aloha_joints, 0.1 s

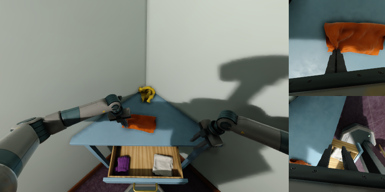R joints 27 63 -58 123 -115 71 -47, 393 -287 882, -4 26 -97, -99 -16 0, 34. L joints 46 33 -73 99 -124 78 -114, 535 124 835, 1 -15 -99, 9 -98 15, 2. Torso joints 875. Base. Head 0 49. Camera 133 -1 1597, 66 0 -75, 0 -100 0
[0.799, 0.576, -1.279, 1.726, -2.158, 1.362, -1.985, 0.02, 0.476, 1.095, -1.020, 2.141, -2.006, 1.236, -0.816, 0.26, 0.875, 0.000, 0.000, 0.000, 0.000, 0.848]

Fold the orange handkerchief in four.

[0.766, 0.641, -1.238, 1.780, -2.120, 1.291, -1.995, 0.00, 0.476, 1.096, -1.019, 2.141, -2.006, 1.236, -0.817, 0.26, 0.875, 0.000, 0.000, 0.000, -0.001, 0.848]
